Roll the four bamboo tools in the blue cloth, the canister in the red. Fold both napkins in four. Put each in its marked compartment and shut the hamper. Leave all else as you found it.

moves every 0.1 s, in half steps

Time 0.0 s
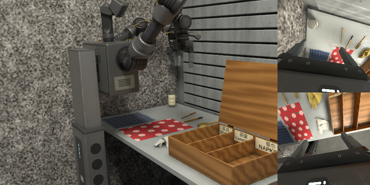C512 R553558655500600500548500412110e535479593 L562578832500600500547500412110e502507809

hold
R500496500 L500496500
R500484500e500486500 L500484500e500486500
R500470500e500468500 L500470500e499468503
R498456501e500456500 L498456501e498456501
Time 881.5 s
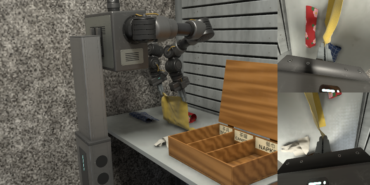C512 R562613702529595510584470545002e579514662 L533613754527595514416530454002e499517794

R538468520502500495500 L539468520502500495500
R539468520502500495500 L538468522504500494500
R539468520504500494500 L538468520505500496500
R538468520504500494500 L538468520505500496500
R532466518502500495500 L533466516502500495500
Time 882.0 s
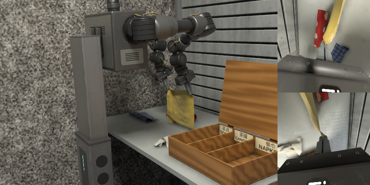C512 R571605707533593513582465545002e580508660 L543605759530594517418535455002e499510795

R525464513503500497500e501466497 L525464511502500495500
R515466509503500497500e501468497 L515466509e502472499
R508474503 L509474505e502476499
R504484500 L505484502e502486499
L503494501e502494499
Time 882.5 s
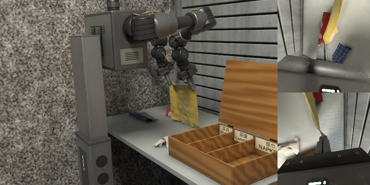C512 R575599709535593514582463544002e581501659 L546599761532593518418537455002e498504795

R500500500
hold
hold
hold
hold
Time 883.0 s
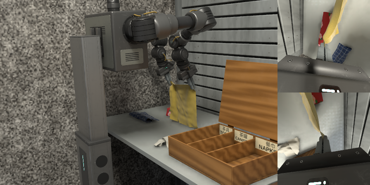C512 R575599709535593514582463544002e581501659 L547599761532593518418537455002e498504795

hold
hold
hold
hold
hold
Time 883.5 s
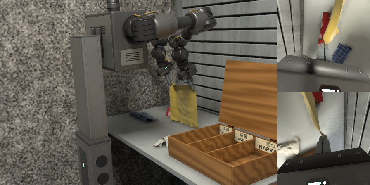C512 R575599709535593514582463544002e581501659 L547599761532593518418537455002e498504795

hold
hold
hold
hold
hold
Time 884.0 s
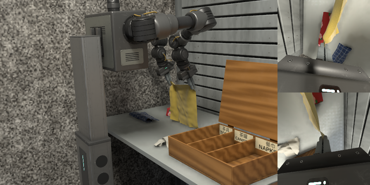C512 R575599709535593514582463544002e581501659 L547599761532593518418537455002e498504795

hold
hold
hold
hold
hold
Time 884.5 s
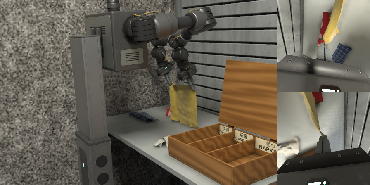C512 R575599709535593514582463544002e581501659 L547599761532593518418537455002e498504795

hold
hold
R493498494 L491498495
R484498489498500501500 L483498490
R474498485497500503500 L474498485499500503500
R467498484498500505500 L468498482498500505500
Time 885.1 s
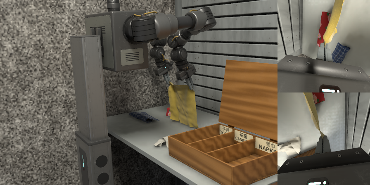C512 R573598707534593513582464544002e580501659 L544598760532593518418537455002e498504795

R463496481498500505500e492484508 L465496481498502505500
R465496481497500503500e485470515 L465496481498500505500
R465498481495500504500e485476515 L463498481496500506500
R463500481496500506500 L463500481496500506500
R462500480496500506500 L463500481496500506500
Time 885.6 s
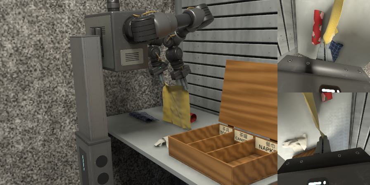C512 R562598702530595511584469545002e578497662 L534598754527595515417531455002e499503795

R465500481496500506500 L465500481496500506500
R464502479496500506500 L464500479496500506500
R464502479497500508500 L464502479497500508500
R465502481497500508500 L465502481497500508500
R465502481496500506500 L465504481496500506500
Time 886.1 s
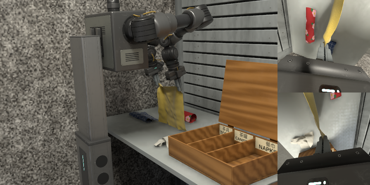C512 R553598697524597508585475546002e577498663 L525598749522597512415525454002e500503793

R469506483496498506500 L468506482498500505500
R474508485 L472508486498500505500e513498490
R480508489497500503500 L480508489e506504495
R486508493 L488506492e504508498
R494506496 L494504496e504506498
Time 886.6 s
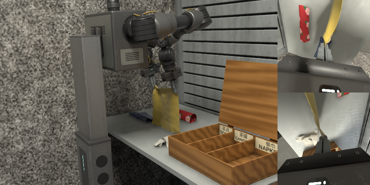C512 R547600694521598506586479547002e576500665 L519600746519598511414521453002e502504792

hold
hold
R500498500
hold
hold
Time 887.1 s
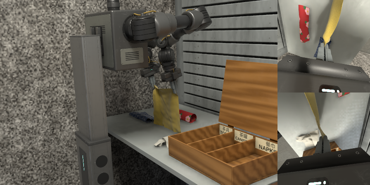C512 R547600694521598505586479547002e576500665 L519600746519598511414521453002e502504792

hold
hold
hold
hold
hold
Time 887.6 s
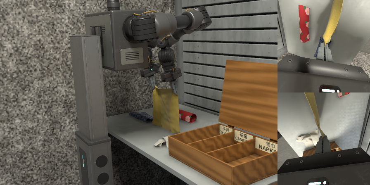C512 R547600694521598505586479547002e576500665 L519600746519598511414521453002e502504792

hold
hold
R505504502 L505506502
R511510506502500499500 L511512506
R517516510 L517516510501500497500
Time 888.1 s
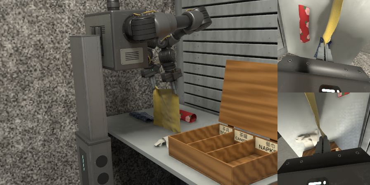C512 R548601694521598506586479547002e577501664 L520601746519598511414521453002e502505792

R523520512503500497500 L523518512
R525520513502500495500 L525520513503500497500
R525518513502500495500 L525518513502500495500
R526518515503500497500 L524518514
R525520513503500497500 L524518514502500495500
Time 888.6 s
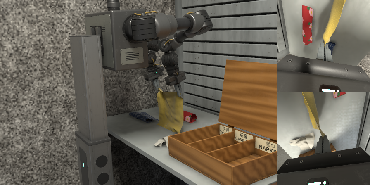C512 R554606698524597508585475546002e578505663 L526606750522597512415525453002e500510794

R523522512503500497500 L524522514
R523522512503500497500 L523524512503500497500
R521522513503500497500e499510503 L523524512503500497500
R520524511503500497500e497514503 L520524511502502495500e498514501
R520524511502500495500 L520522511e495514502
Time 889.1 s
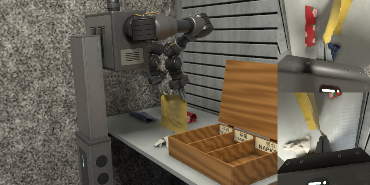C512 R560612700527596509585472545002e578509663 L531612753524596514416528454002e499515794

R521524513 L521522513502500495500
R521524513501498497500 L520524511
R522524510503498497500 L520526511503500497500
R520524511503500497500 L523524512503500497500
R520526511503500497500 L522524510
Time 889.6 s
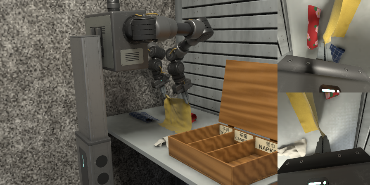C512 R566619704530595511583468545002e578514663 L537619756528595516417532455002e498520794

R520524511503500497500e501532493 L519524509500500496500
R520524511503500497500e503542488 L519524509500500496500
R520526511 L518526512503500497500
R519526509501500497500 L520526511503500497500
R519526509503500497500 L520526511
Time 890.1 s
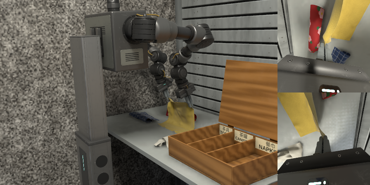C512 R570625707532594512583466545002e578522661 L542625759530594517418535455002e498525794

R518524512503500497500 L517526510501500497500
R517522510501500497500 L517522508500500496500
R515520509501500497500e498526495 L514520507
R511516506e500526491 L512514508501502497500
R508510503501500497500e500522491 L508510503
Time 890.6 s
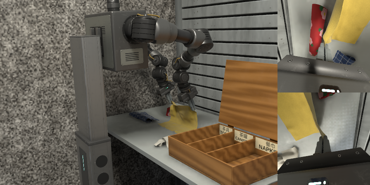C512 R575631709534593513582463544002e578528660 L547631761532593518418537456002e497529793

R504504500 L503506501502500499500
hold
hold
L500498500
hold
R500500500
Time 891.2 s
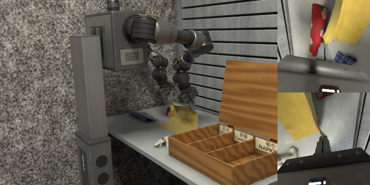C512 R575632709535593514581463544002e578529659 L547632761533593518418537456002e497530793

L499500498
R494502496502500499500 L493502494501500497500
R485506491503500497500 L487506490502500495500
R478510486504500494500 L478508486504500494500
R473510484503500492500 L475510483504500494500
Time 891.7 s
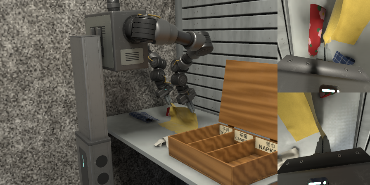C512 R573633708537592515581460543002e577531659 L545633760535592519420540456002e496532793

R472512482503500492500 L471514480503500492500e495518498
R472516482503500492500 L472518482503500492500
R474520481503500492500e490534498 L475518483504500494500
R477520482504500494500e491542489 L475520483504500494500
R477522482504500494500e489542490 L475522483504500494500
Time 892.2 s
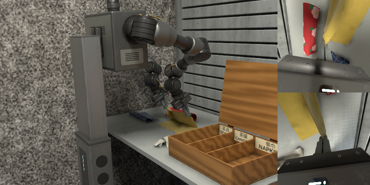C512 R566638703543588518578453542002e575538659 L537638755541588523422547458002e495538792

R477524482504500494500e486534498 L477522482504500494500
R476524485504500494500 L477524482504500494500e479538498
R478526486503500492500 L477526484503500492500e470542500
R478528486503500492500 L479528487503500492500e474536501
R479528487504500494500 L479528487504502494500e479530498
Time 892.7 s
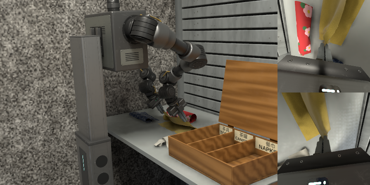C512 R560645699549585521575447540002e570547659 L532645751546585526425553459002e490547791

R481528487504500494500e484540489 L481528487504502494500e482528495
R484530488504500494500e485548481 L483528486504500494500e490526491
R484532488502500495500e484546483 L484530488501500493500e497524488
R486530489502500495500e484540483 L486530489502500495500e504520485
R485528491503500497500e486534482 L485530491502500495500e510518483
